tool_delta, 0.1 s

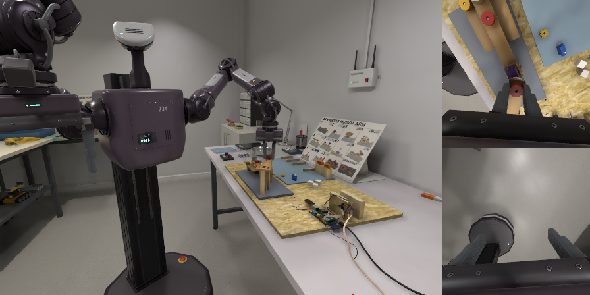R -275 112 321, 0 100 0, -73 0 -68, 110. L 202 263 911, 0 100 0, 96 0 -28, 23. Base. Camera 410, -1 23 97, 100 3 0

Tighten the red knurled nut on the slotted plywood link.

R500500500500500500500 L501499500499500554477 B500500500
